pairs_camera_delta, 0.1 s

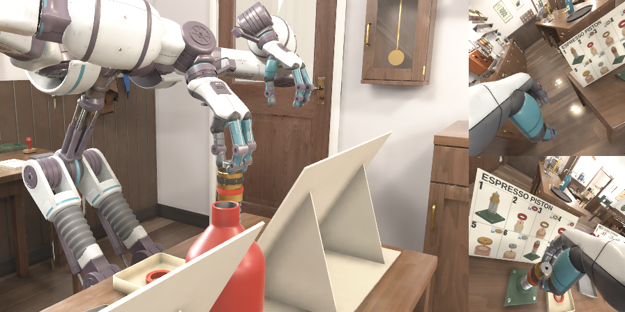R -11 10 919, -1 97 22, 54 19 -82, 38, tips 21 29 153, 33 88 155, 9 88 155. L 142 -158 1295, -1 98 21, -83 -12 54, 60, tips 21 -18 154, 30 -98 155, 6 -98 154. Base. Camera 408, 1 -98 -20

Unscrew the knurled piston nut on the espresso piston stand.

R: position x=+1 y=+0 z=+0 rotation rx=-1.1 ry=+26.4 rz=+6.6 grip=-1 thumb thumb_x=+0 thumb_y=+0 thumb_z=+0 index index_x=+0 index_y=-1 index_z=+0 middle middle_x=+0 middle_y=-1 middle_z=+0 | L: position x=+0 y=+0 z=+0 rotation rx=-0.1 ry=+0.0 rz=+0.1 grip=+1 thumb thumb_x=+0 thumb_y=+0 thumb_z=+0 index index_x=+0 index_y=+0 index_z=+0 middle middle_x=+0 middle_y=+0 middle_z=+1 | base forward=+0 left=+0 turn_left=+0.0
